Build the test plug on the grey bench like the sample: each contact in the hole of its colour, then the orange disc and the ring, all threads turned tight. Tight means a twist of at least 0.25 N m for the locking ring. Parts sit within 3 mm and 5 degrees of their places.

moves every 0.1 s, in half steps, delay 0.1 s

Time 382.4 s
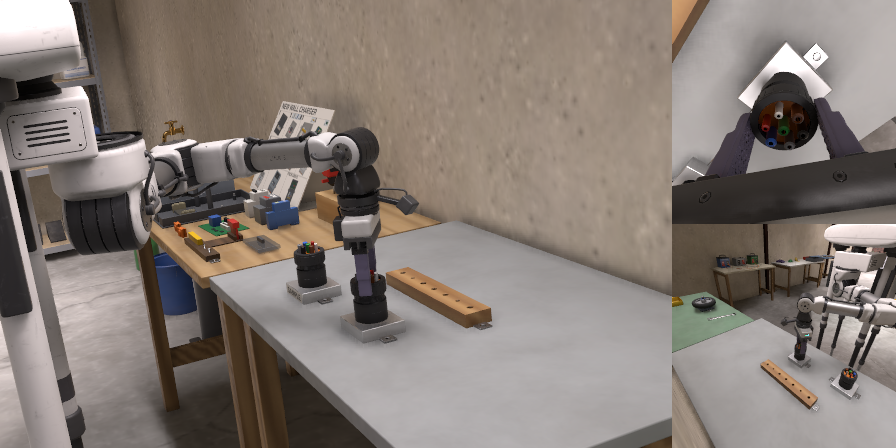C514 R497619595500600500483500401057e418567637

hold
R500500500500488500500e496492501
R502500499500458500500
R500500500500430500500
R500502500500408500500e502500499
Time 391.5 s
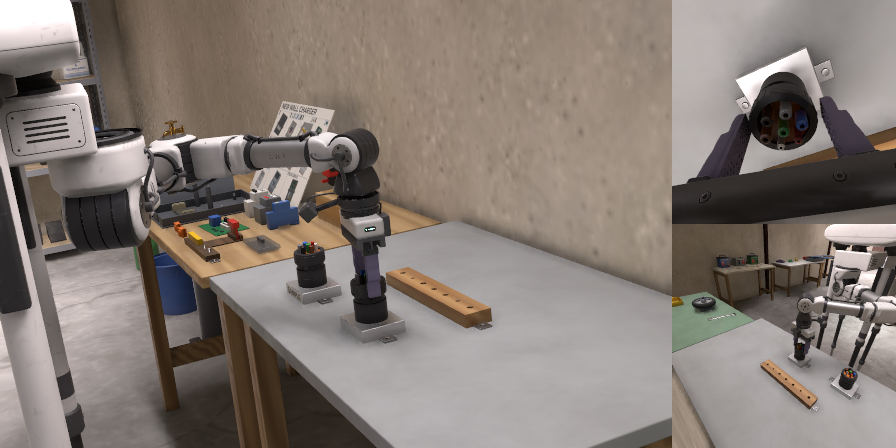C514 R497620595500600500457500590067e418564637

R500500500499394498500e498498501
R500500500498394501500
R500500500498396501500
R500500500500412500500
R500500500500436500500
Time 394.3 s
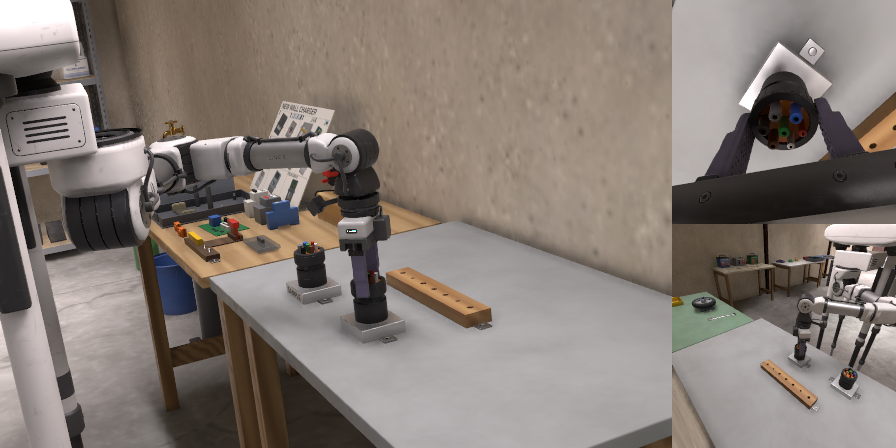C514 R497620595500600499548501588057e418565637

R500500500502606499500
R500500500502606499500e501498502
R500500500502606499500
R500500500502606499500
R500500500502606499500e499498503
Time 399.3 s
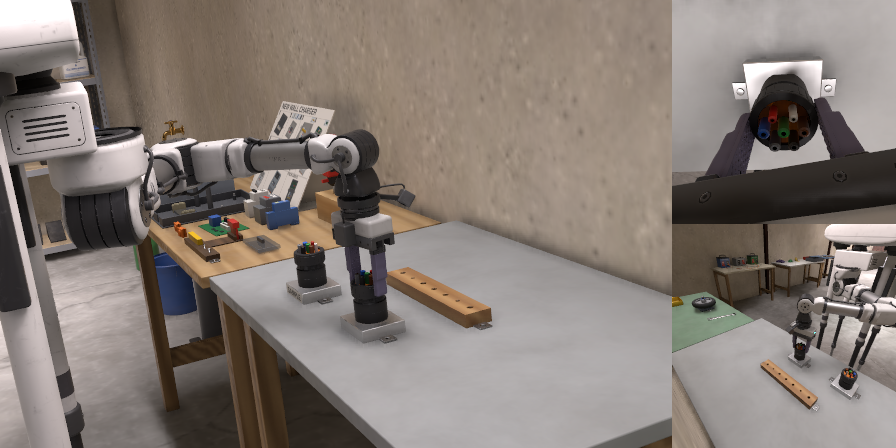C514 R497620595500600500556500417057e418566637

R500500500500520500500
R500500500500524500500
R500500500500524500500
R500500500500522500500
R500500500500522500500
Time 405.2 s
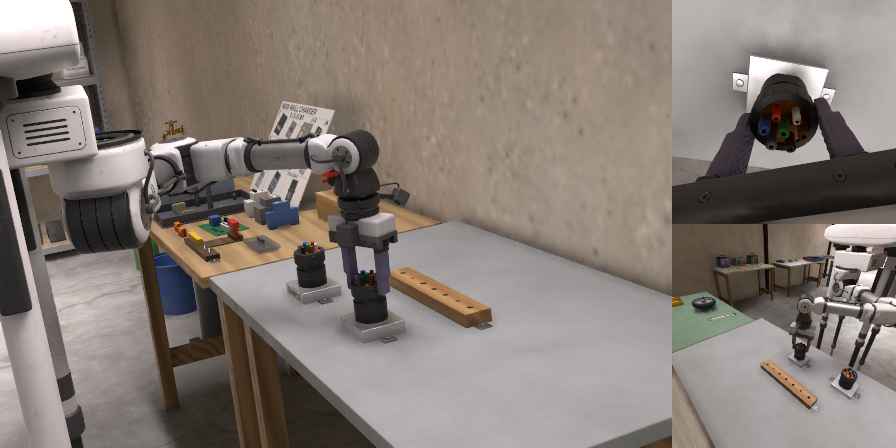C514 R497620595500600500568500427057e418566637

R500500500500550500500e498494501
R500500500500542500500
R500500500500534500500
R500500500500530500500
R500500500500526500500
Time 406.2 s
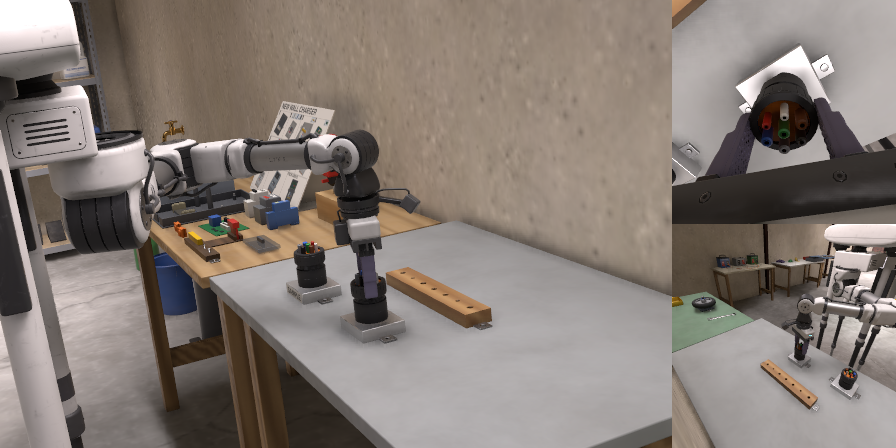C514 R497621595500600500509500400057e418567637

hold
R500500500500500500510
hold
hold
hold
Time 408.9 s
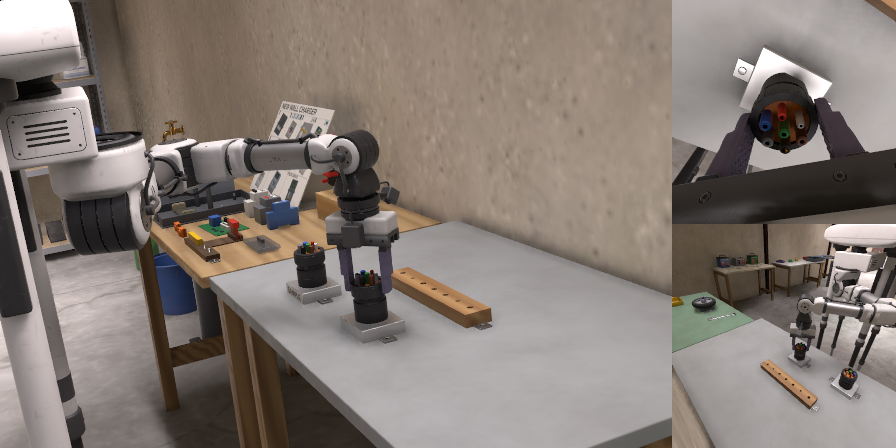C514 R497620595500600500585500448057e418566637

R500500500500574500500
R500500500500568500500
R500500500502558499500e498494501
R500500500502550499500
R500500500500544500500
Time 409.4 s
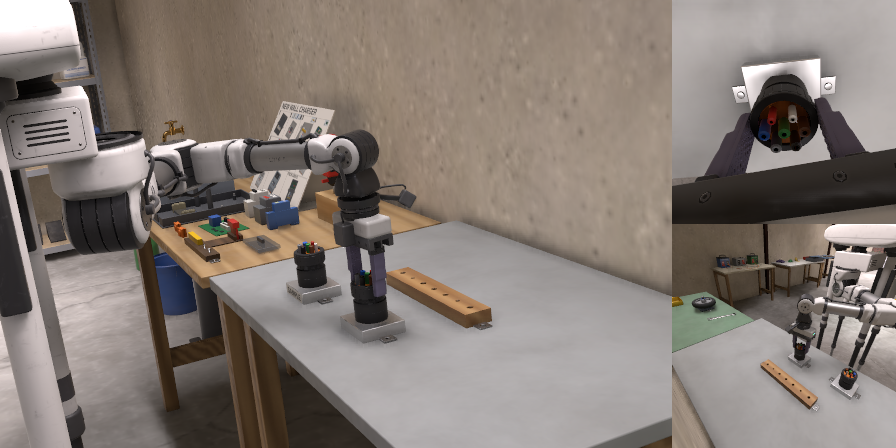C514 R497621595500600500544500410058e417566637

R500500500500536500500
R500500500500534500500
R500500500500534500500
R500500500500532500500
R500500500500530500500
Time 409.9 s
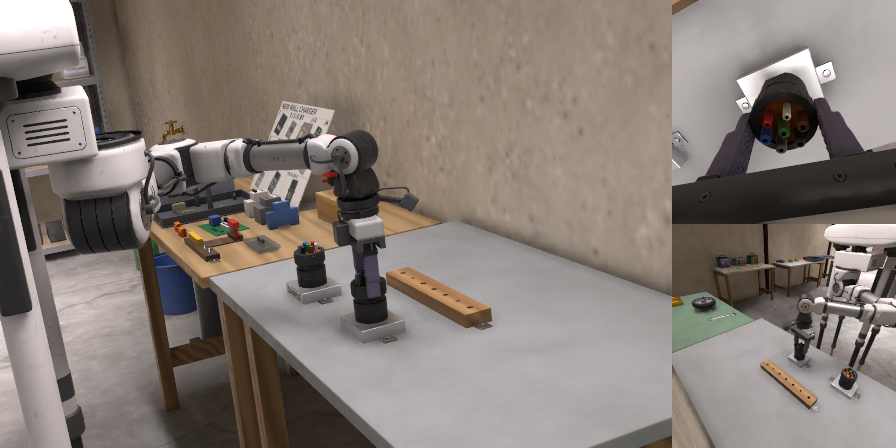C514 R497621595500600500522500402057e417567637

R498500501501526502500
R498500501
hold
hold
R500500500500508500515
hold
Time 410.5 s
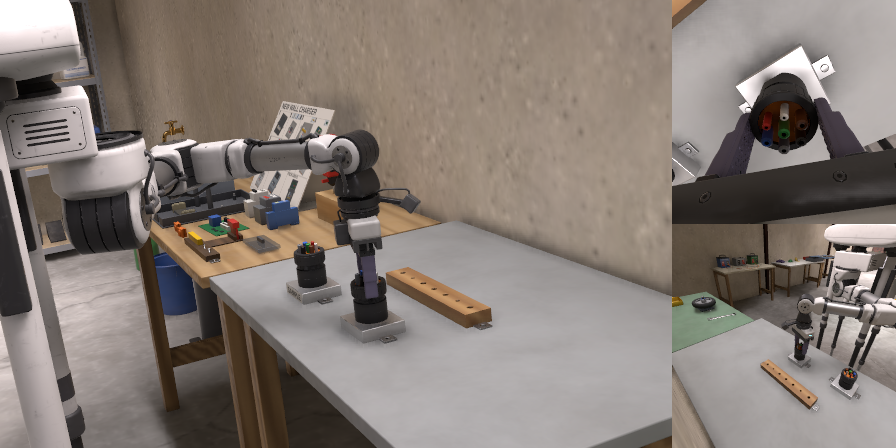C514 R497621595500600500512500401057e418567637

hold
hold
R500496500
R500484500
R500468500
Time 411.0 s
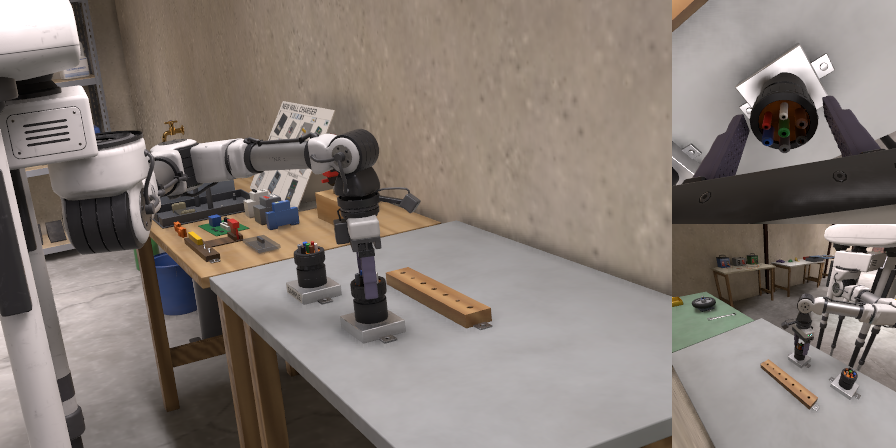C514 R497619595500600500509500400072e418566637

R500446500e500468500
R497430499503500497508e499456498
R495418498506500489500e487458499
R490412495509500484500e474462499
R486412492511500479500e465458499
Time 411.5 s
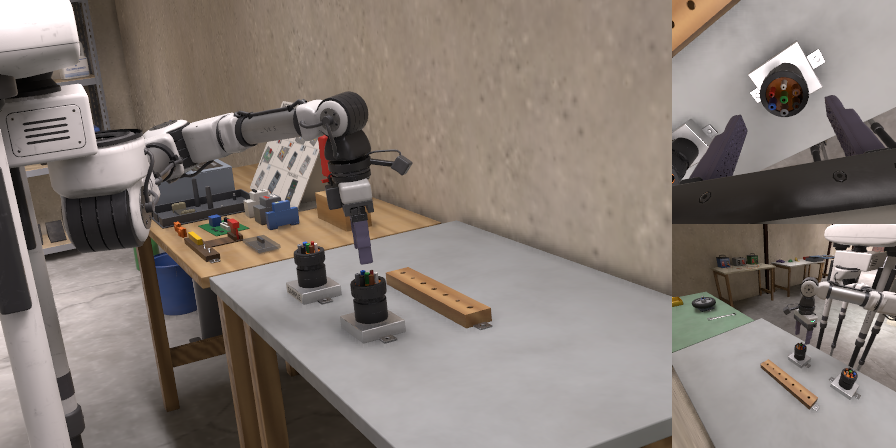C514 R496600594507600504509503400080e415556637

R486422491514498475500e463462497
R488434492512498476500e466470496
R490448495508498482500
R492464497506498487500
R495478498503500492500
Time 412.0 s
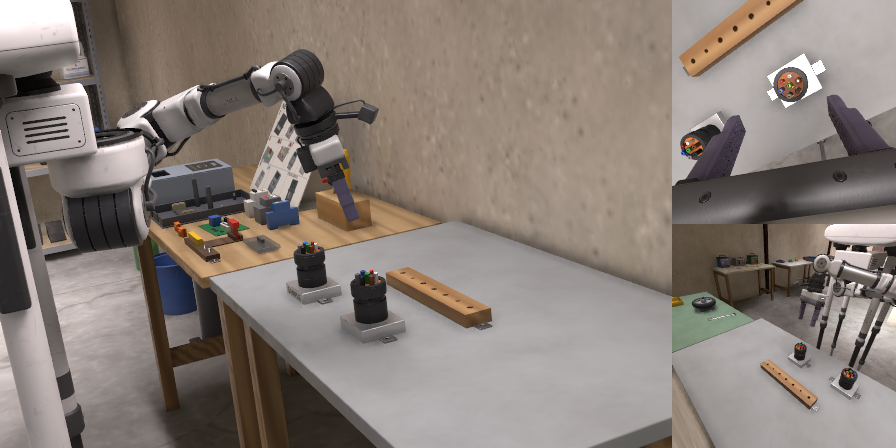C514 R493583593526596514512511401080e407549636

hold
R500498500
hold
hold
hold
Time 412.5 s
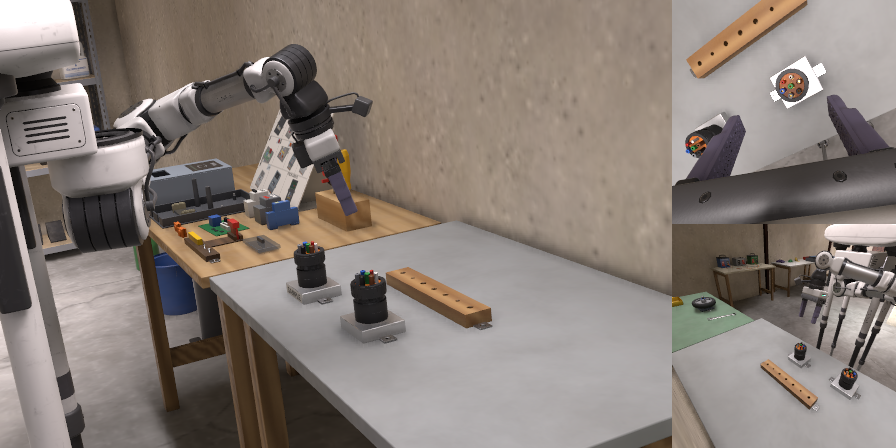C514 R492582592527595514511512401080e406549636

hold
hold
hold
hold
hold
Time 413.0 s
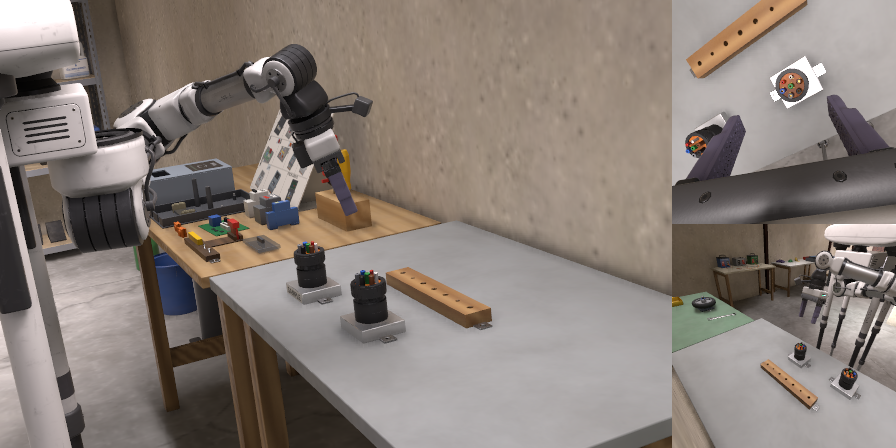C514 R492582592527595514511512401080e406549636

done
